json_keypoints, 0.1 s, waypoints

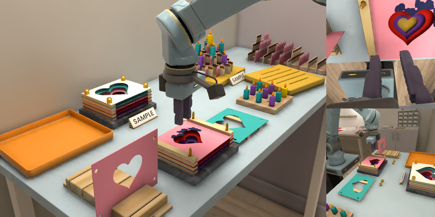R 526 -65 926, -1 1 -100, 14 -99 -1, 24. Base. Camera 114 467 1264, 59 -69 -42, -76 -65 -2
{"arm": {"points": [527.2, -66.7, 1046.3, 522.9, -43.3, 926.6, 529.1, -87.2, 926.0]}, "base": [0.0, 0.0, 0.000]}

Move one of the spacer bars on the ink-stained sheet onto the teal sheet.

{"arm": {"points": [522.6, -37.1, 1017.3, 522.4, -14.8, 897.3, 521.8, -58.5, 897.2]}}
